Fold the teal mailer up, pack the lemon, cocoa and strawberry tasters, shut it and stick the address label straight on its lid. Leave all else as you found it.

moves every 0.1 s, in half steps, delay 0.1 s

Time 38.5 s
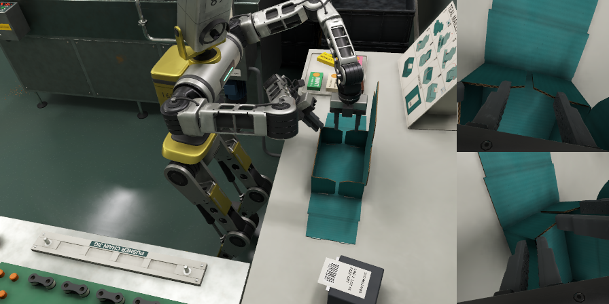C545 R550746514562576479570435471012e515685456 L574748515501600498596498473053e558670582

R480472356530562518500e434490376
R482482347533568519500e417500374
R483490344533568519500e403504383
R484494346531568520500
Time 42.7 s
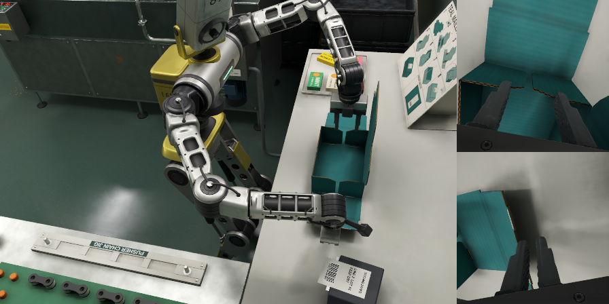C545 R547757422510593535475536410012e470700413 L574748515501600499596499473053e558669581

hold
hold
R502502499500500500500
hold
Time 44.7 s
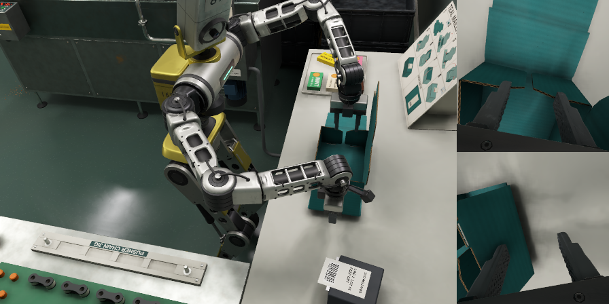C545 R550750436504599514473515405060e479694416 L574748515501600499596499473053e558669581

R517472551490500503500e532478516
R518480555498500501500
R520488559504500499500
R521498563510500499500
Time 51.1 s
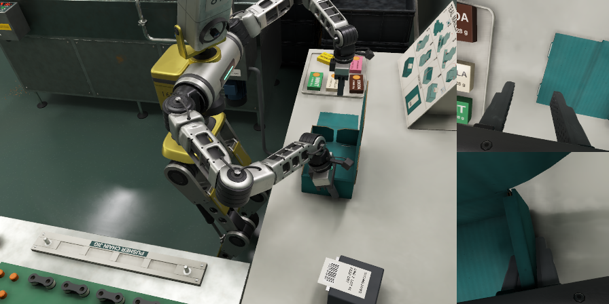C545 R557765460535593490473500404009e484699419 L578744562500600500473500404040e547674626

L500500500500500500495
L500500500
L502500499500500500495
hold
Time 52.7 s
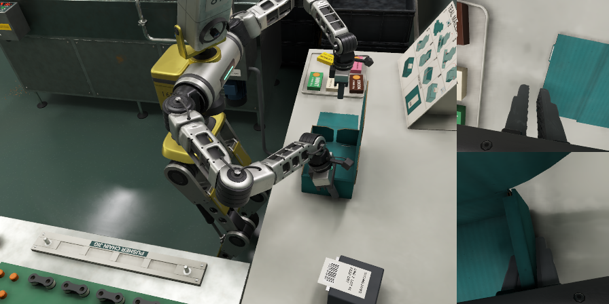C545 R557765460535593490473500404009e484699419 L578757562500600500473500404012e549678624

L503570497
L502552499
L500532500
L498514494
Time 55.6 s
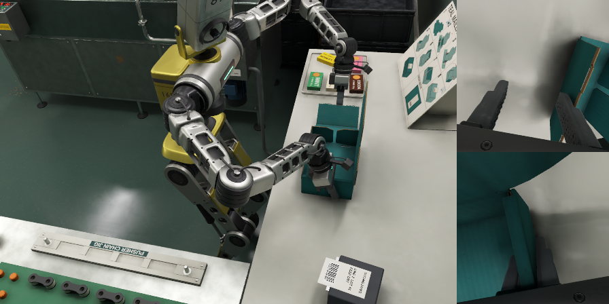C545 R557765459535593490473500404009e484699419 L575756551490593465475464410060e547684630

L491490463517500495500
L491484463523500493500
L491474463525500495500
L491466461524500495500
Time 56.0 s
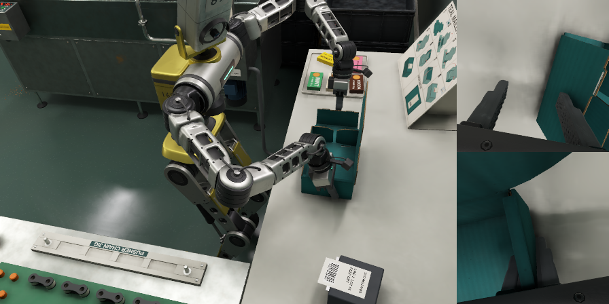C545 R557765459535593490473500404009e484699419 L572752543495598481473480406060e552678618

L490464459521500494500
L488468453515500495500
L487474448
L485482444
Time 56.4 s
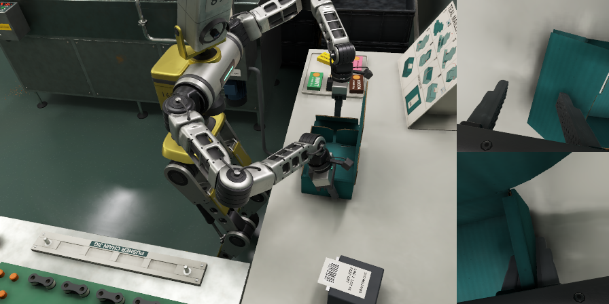C545 R557765459535593490473500404009e484699419 L570746534498600492473492404060e556672605

L484488438496500501500
L483498436490500503500
L483508434487500504500e508506464
L484518438487500504500e508510464
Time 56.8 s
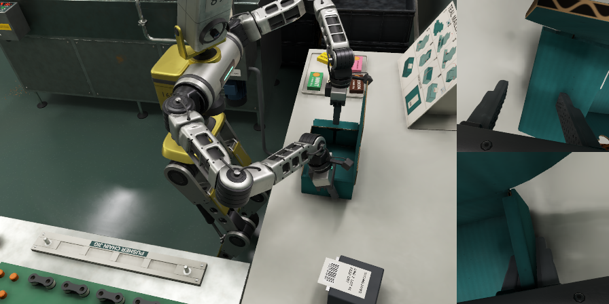C545 R557765459535593490473500404009e484699419 L566744521496599487473487405060e558672596

L485526444490502501500e508514464
L493530462497502497500e506510463
L500532479505500490500
L509536489509498481500
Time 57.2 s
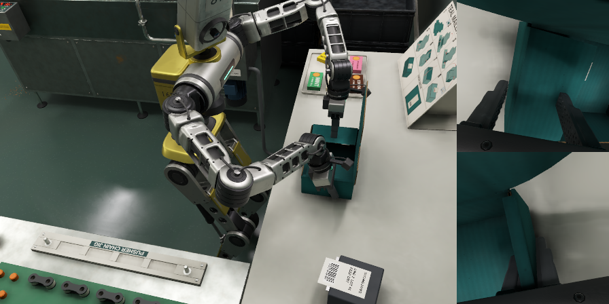C545 R557765459535593490473500404009e484699419 L564750510499599484472484405060e559673588

L515538495511498474500
L523540506512498469500
L527542515511496466500
L533540521502496464500
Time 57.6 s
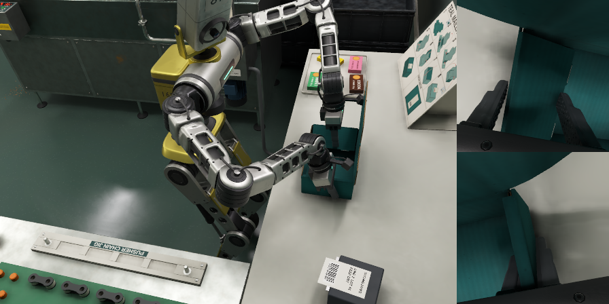C545 R557765459535593490473500404009e484699419 L567757511518598491472497404060e559672580

L532538522495500468500
L520524513494500481500
hold
hold
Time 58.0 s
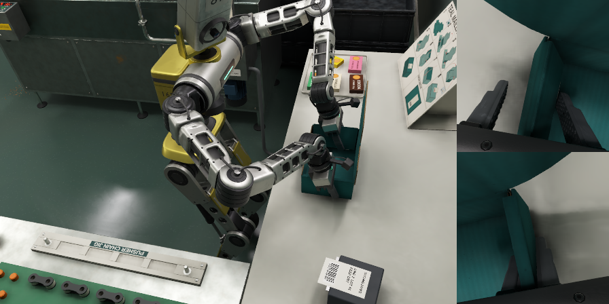C545 R557765459535593490473500404009e484699419 L572763514536593489473499404060e559673580

hold
L502502501502500499460
L503502503502500499460
L503502503500500500460
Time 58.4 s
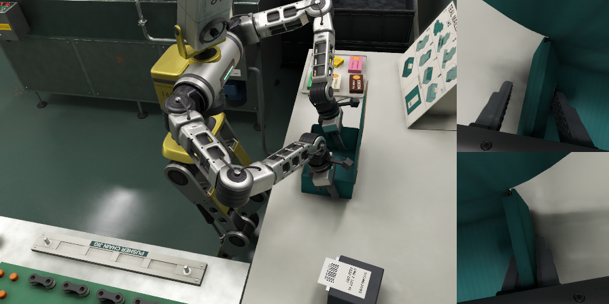C545 R557765460535593491473501404009e484699419 L572763514535593489472500404023e559673580

L506500505500500500478
L501500498
hold
hold
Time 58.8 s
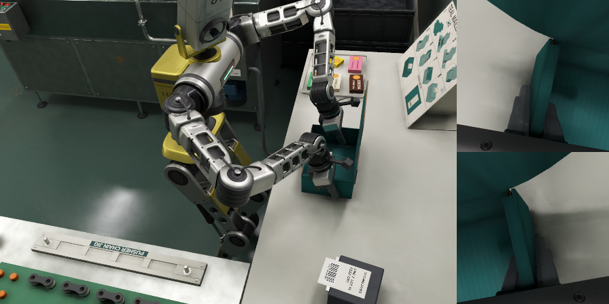C545 R557765460535593490472500404009e484699419 L572763515535593490473500404009e559673581

hold
hold
hold
L498500494500500500509
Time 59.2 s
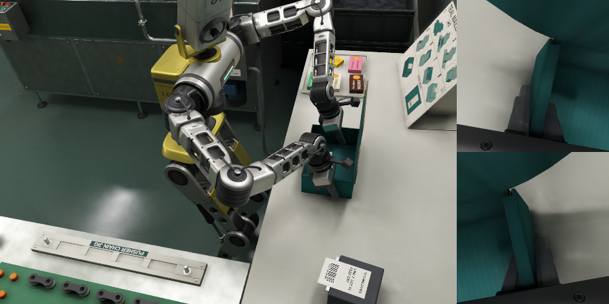C545 R557765460535593490472500404009e484699419 L572763515535593490473500404009e559673580

L499504498
L501510502500500500509
L501516502
L501520504500500500500
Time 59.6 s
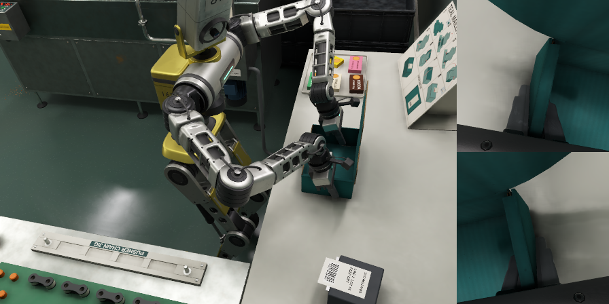C545 R557765460535593490472500404009e484699419 L572764515536593490473500404010e559673580

L502524506
L502528506e506524505
L502532508e507532508
L502534508e507532508
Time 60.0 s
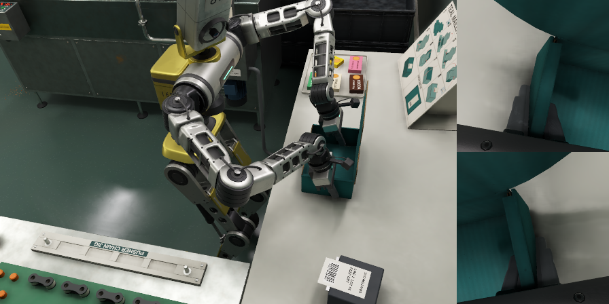C545 R557765460535593490472500404009e484699419 L572765515535593490473500404010e559675581

L504532507
hold
hold
R501514498499500498540 L502520501499500496540
R501514496499500498540 L501512496499500496540
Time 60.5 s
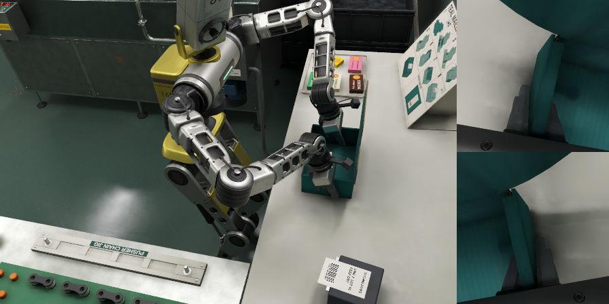C545 R557765460535593490472500404009e484699419 L572765515534593490473500404010e560677582

R503506495499500498540 L500502494501502496540
R501494496499500498540 L499490496501502496514
R490466501501500502540 L489464499500500500500
R479434506502500508540 L479436506502498506500
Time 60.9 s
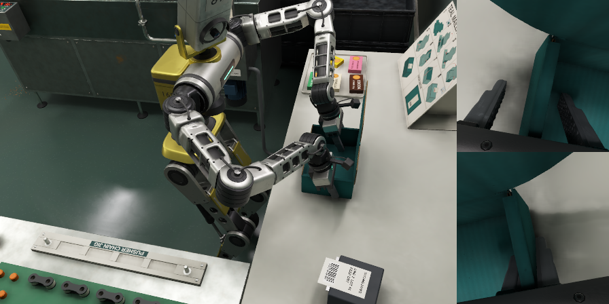C545 R556762459534594491472500404042e483698418 L571762515534594490472500404064e559674583

R469418509503500512518 L469416509503500512500
R466414504504500513500 L467412516504496513500
R465412481503500516500 L478422546501478512500
R463414453503500518500e464452484 L493438581499456511500
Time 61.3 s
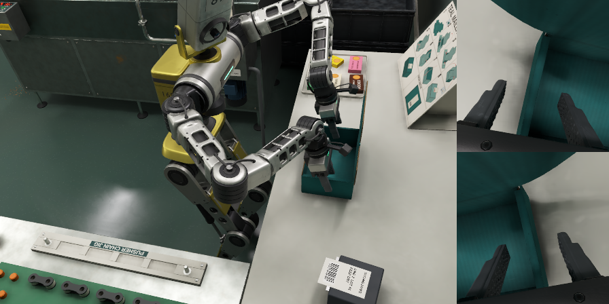C545 R549743459525597493472500404060e480690416 L565743520526596494479499402064e556665591

R463422417505500517500 L510460612498434507500e476478595
R464432392505500517500 L520478630497422505500e470488605
R469444396505500515500 L522490637495416504500e464504611
R476458419503500512500 L525496641495414504500e458518612
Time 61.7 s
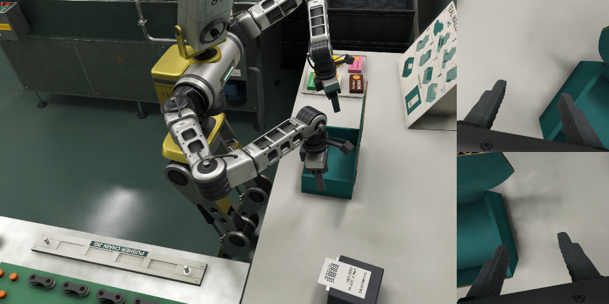C545 R541728439513599497472501404060e468683412 L568737546522597504534496406064e550663613

R487478456500500508500 L526500643497414503500e454542614
R495494485 L523502641497414503500e448556607
L524508643497414503500e443568596
L524508643497412503500
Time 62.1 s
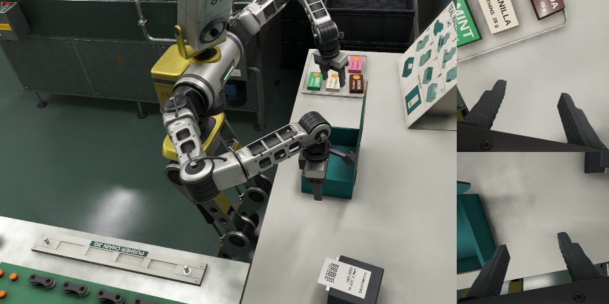C545 R539725433509600497473500404060e467682411 L573737577514598512583495445064e539674637

L524510643497412503500
L523510641497414503500
L523510641499414502500
L523512641499412502500
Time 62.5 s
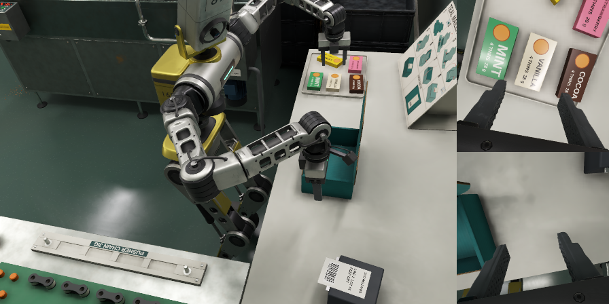C545 R539725433509600497473500404060e467682411 L578738604504599514600496499064e525686650

L522528639497414503500
L523544635497418503500
L521554613499430502500
L514554583501448502500
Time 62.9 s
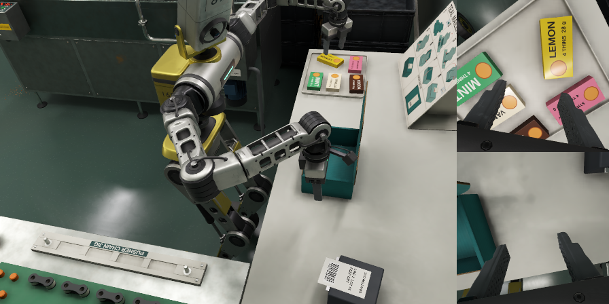C545 R539725433509600497473500404060e467682411 L582745632493599509582500557064e519691653

L508536548502472499500
hold
R500500500
hold
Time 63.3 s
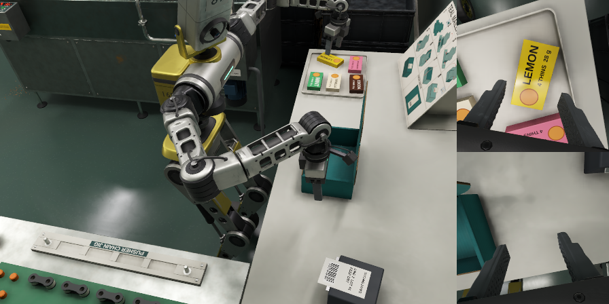C545 R539725433509600497473500404060e467682411 L584751640492599508570500571064e519691653

L501500502500500500500
hold
L500500500
R498498501
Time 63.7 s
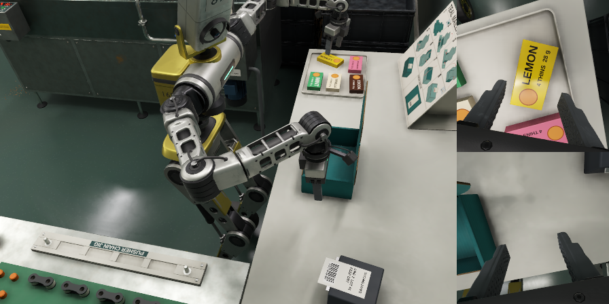C545 R539725433509600497473500404060e467682411 L584751640492599508570500571064e518691653

hold
hold
hold
L500524500
L498546501
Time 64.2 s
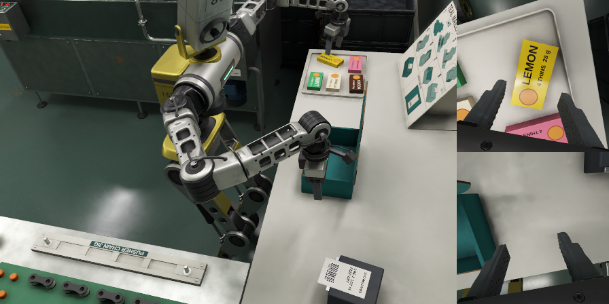C545 R539725433509600497473500404060e467682411 L584751640492599508570500571064e519691653

L496550501
L498544501
L500536500
L500528500
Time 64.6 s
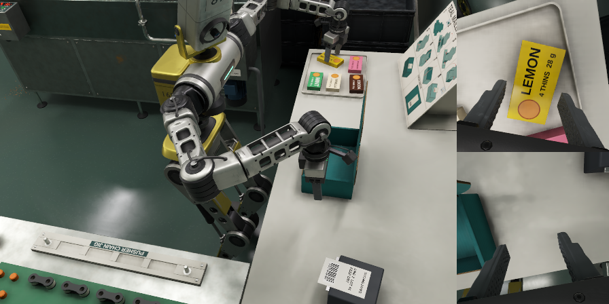C545 R539725433509600497472500404060e467682411 L583763641492599508570500571064e520691653

L500516500
hold
hold
hold
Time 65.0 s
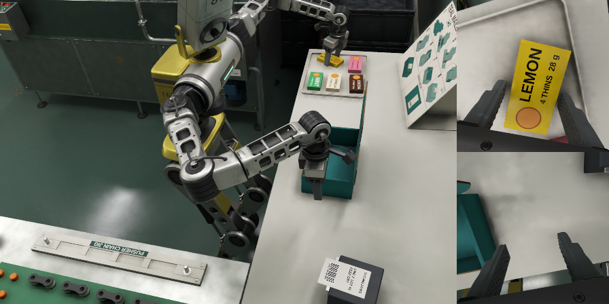C545 R539725433509600497472500404060e467682411 L583765641492599508570500571064e520691653

L498500501500500500497
L498500501500500500496
L500500500500500500497
hold
L500500500500500500497
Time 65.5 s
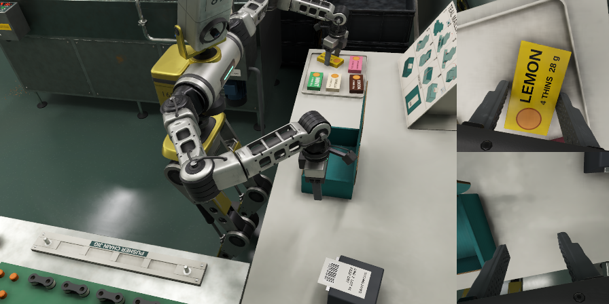C545 R539725433509600497472500404060e467682411 L583765641492599508570500571058e520691653

L500500500
L500500500500500500497
hold
L500500500500500500497
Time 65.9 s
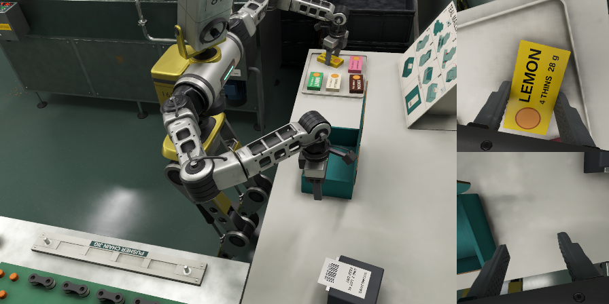C545 R539725433509600497472500404060e467682411 L583765641492599508570500571051e520691653

hold
L500486500
L500462500
L501428496500502500500
L500394494
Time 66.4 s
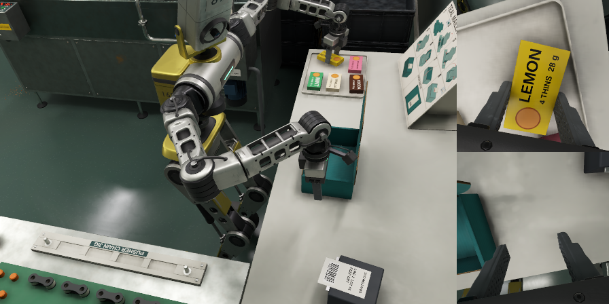C545 R539725433509600497472500404060e467682411 L583756640492599508571500571051e519691653

L493394462500518500500
L484426411501542502500
L479460373501560502500
L476484355500570500500
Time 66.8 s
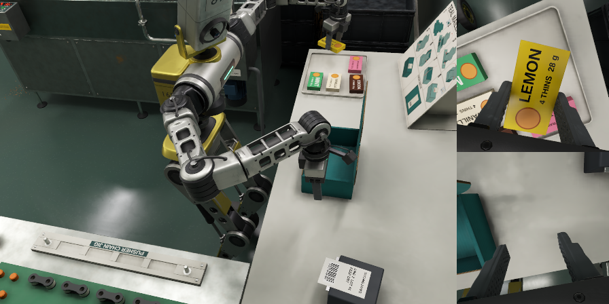C545 R539725433509600497472500404060e467682411 L581740627494599510584500554051e520689652

L472498348500574500500
L471502346501574502500e564464456
L473502345499572502500e573456443
L473500345498572501500e578458427
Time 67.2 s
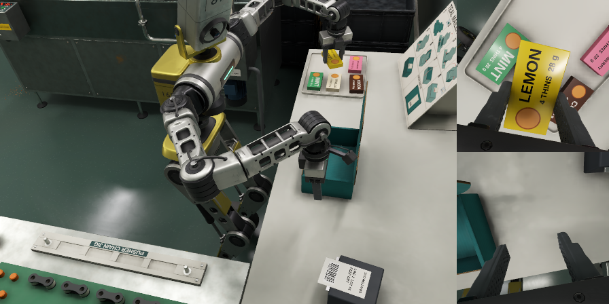C545 R539725433509600497472500404060e467682411 L575739595500599513600500503051e533682643

L472502343498574501500e580460412
L472502343498574501500e578462396
L472502343499572502500e572468383
L474504343499572502500e563476373
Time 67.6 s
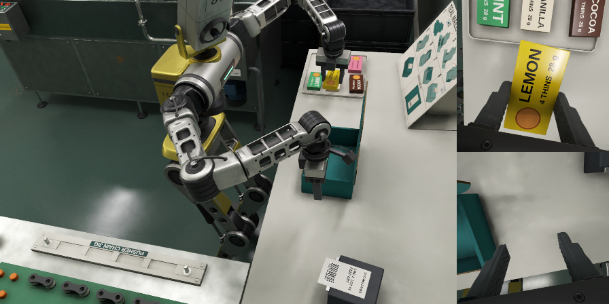C545 R539725433509600497472500404060e467682411 L569738562507599511587500450051e550674621

L474504341498574501500e551486368
L472506341498574501500e538496361
L472508341498574501500e525502359
L472508341498574501500e510506359
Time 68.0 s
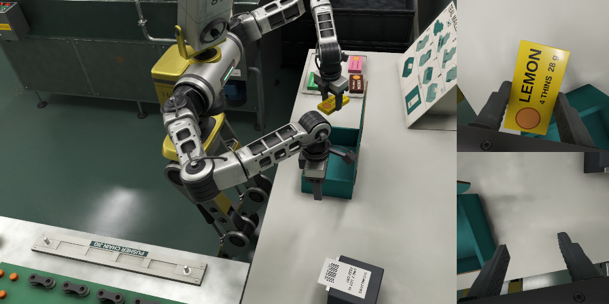C545 R539725433509600497472500404060e467682411 L563739524511599506541501409051e559672591

L472508341498574501500e496510361
L471510340498572501500
L473508354498566501500
L477508380498556501500
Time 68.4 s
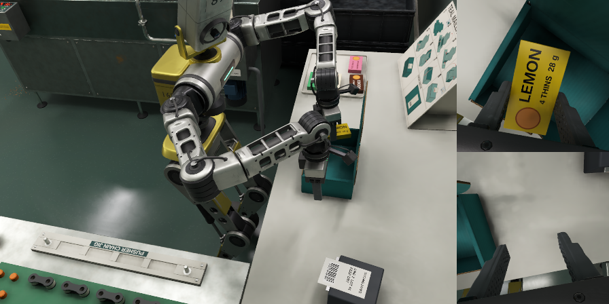C545 R539725433509600497472500404060e467682411 L556741491512599500490501401051e556676562

L486506419496538501500
L495504462496518499500
L501502489
hold
